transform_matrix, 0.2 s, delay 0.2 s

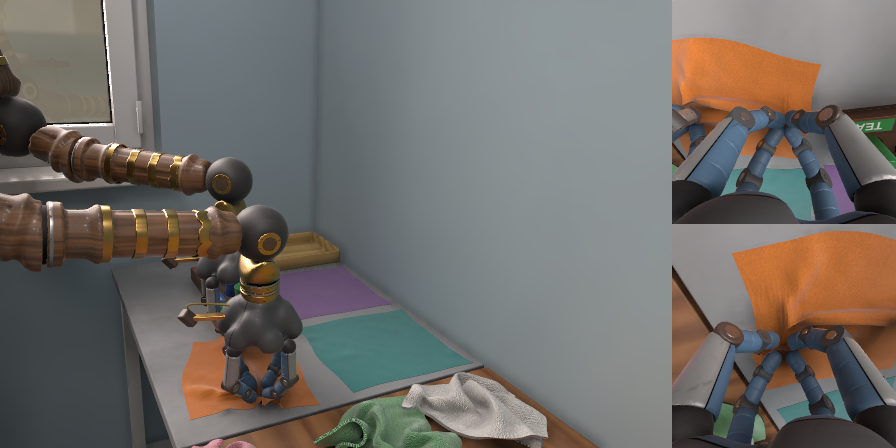R 409 -320 797, 6 11 -99, 96 27 9, 20, tips 0 -22 175, 19 0 175, 0 18 175, -18 0 175. L 456 -162 824, -2 -5 -100, -38 92 -4, 7, tips 0 14 177, 11 1 176, 0 -12 177, -13 0 176. Base. Camera -47 -1023 1341, 63 72 -30, 76 -65 3
right matrix: -0.274 0.960 0.061 0.409 0.957 0.267 0.111 -0.320 0.090 0.088 -0.992 0.797; gripper: 0.020; thumb: 0.000 -0.022 0.175; index: 0.019 0.000 0.175; middle: 0.000 0.018 0.175; ring: -0.018 0.000 0.175
left matrix: -0.923 -0.384 -0.020 0.456 -0.383 0.923 -0.051 -0.162 0.038 -0.039 -0.999 0.824; gripper: 0.007; thumb: 0.000 0.014 0.177; index: 0.011 0.001 0.176; middle: 0.000 -0.012 0.177; ring: -0.013 0.000 0.176
base: 0.000 0.000 0.000

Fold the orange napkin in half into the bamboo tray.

right matrix: -0.272 0.961 0.046 0.409 0.961 0.268 0.072 -0.323 0.057 0.063 -0.996 0.794; gripper: 0.008; thumb: 0.000 -0.017 0.174; index: 0.011 0.000 0.171; middle: 0.000 0.010 0.171; ring: -0.010 0.000 0.171
left matrix: -0.923 -0.384 -0.020 0.456 -0.383 0.923 -0.050 -0.162 0.038 -0.039 -0.999 0.824; gripper: 0.000; thumb: 0.000 0.012 0.176; index: 0.011 -0.001 0.175; middle: 0.000 -0.010 0.175; ring: -0.011 0.000 0.175
